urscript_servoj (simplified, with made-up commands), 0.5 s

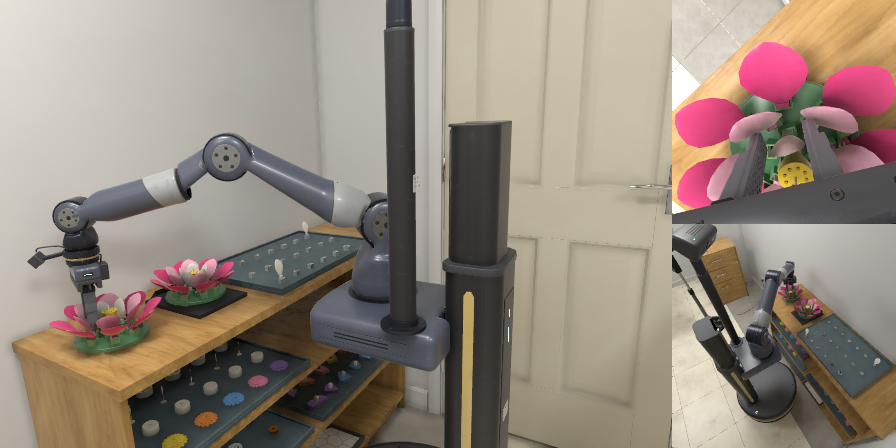R joints -40 68 34 1 76 -28, 560 421 67, 0 3 -100, 92 -38 -1, 36. Torso joints 477. Base. Camera -411 939 468, 52 -82 -22, -85 -53 -4
servoj([-0.6917, 1.1934, 0.5984, 0.0238, 1.3340, -0.4945])
rq_move(172)
set_torso([0.477])
set_base([0.000, 0.000, 0.0000])

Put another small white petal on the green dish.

servoj([-0.6879, 1.1360, 0.5756, 0.0237, 1.4134, -0.4920])
set_base([0.000, 0.000, 0.0001])
